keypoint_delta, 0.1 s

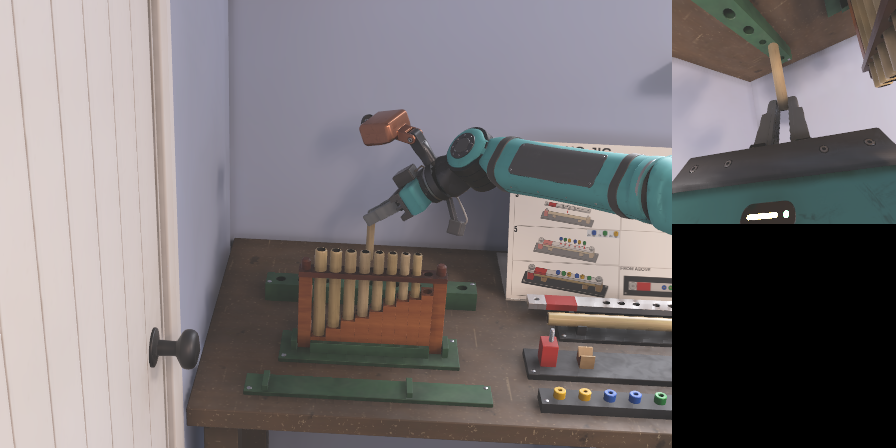R 94 804 1690, -72 62 30, -39 0 -92, 13. Camera 1008, 2 44 90, 100 -3 0

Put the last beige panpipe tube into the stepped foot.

R544472462495501487505501511
